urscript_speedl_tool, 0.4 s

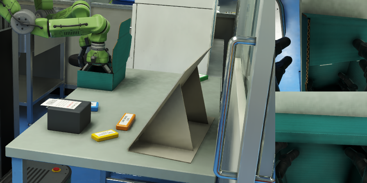R -147 525 1863, 0 100 1, -99 0 13, 86, tips 19 -54 147, 18 49 146, -18 49 147, -18 -48 147. L -166 475 2009, 30 95 -2, 95 -30 -12, 100, tips 19 58 146, 18 -57 147, -18 -60 146, -18 76 142. Base. Camera 1342, 2 29 96, 100 -6 0

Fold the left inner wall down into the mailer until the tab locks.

speedl(in_tool([0.002, 0.000, 0.003, 0.00, 0.00, 0.00]), a=5) # right
rq_move(84) # right
set_thumb([0.000, 0.000, 0.000]) # right
set_index([0.000, 0.009, 0.000]) # right
set_middle([0.000, 0.007, -0.002]) # right
set_ring([0.000, -0.012, 0.000]) # right
speedl(in_tool([0.017, -0.034, 0.081, 0.60, 0.18, 0.03]), a=5) # left
rq_move(54) # left
set_thumb([0.000, 0.000, 0.000]) # left
set_index([0.000, 0.000, 0.000]) # left
set_middle([0.000, 0.000, 0.000]) # left
set_ring([0.000, -0.040, 0.011]) # left
set_base([0.000, 0.000, 0.000])
